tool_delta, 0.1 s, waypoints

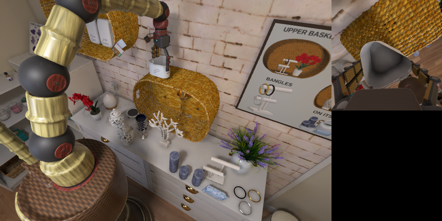R -23 467 854, 0 100 -1, 50 -1 -86, 124. Base. Camera 1113, 0 70 71, 100 0 0

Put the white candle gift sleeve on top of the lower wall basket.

R501497512501501504498 B500500500
